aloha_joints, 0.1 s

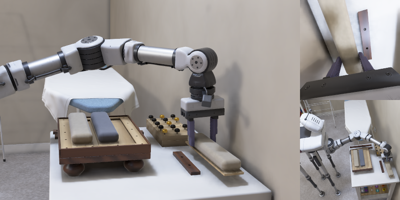R joints -13 109 102 63 71 86 -138, 862 -200 53, 6 1 -100, -100 0 -6, 52. Torso joints 487. Base. Camera 463 -1185 384, 24 95 -20, 97 -24 2
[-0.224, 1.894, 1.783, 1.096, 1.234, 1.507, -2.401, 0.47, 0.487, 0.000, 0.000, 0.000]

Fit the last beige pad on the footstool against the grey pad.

[-0.372, 1.953, 1.712, 1.314, 1.198, 1.516, -2.476, 0.38, 0.487, 0.000, 0.000, 0.000]
